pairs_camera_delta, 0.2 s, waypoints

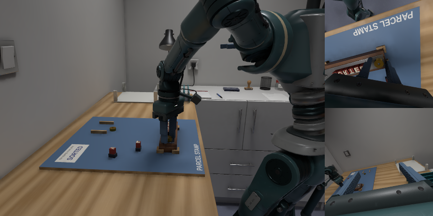R 294 -285 1118, -100 6 1, -1 -25 97, 110. L 19 91 770, -1 96 29, -55 24 -80, 38. Base. Camera 363, 1 -96 -29

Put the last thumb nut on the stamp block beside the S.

L: position x=+0 y=-5 z=-1 | base forward=+0 left=+0 turn_left=+0.0
